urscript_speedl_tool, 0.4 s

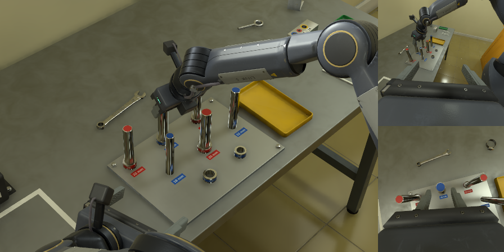R -29 975 1051, -29 86 42, 82 0 57, 50. L -47 803 625, 47 40 79, 86 -1 -51, 110. Camera 1100, 1 70 71, 100 -2 0

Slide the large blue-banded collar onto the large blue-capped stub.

speedl(in_tool([-0.040, 0.007, -0.182, 0.19, 0.16, -0.30]), a=5) # right
rq_move(139) # right
speedl(in_tool([0.000, 0.000, 0.000, 0.00, 0.00, 0.00]), a=5) # left
rq_move(0) # left
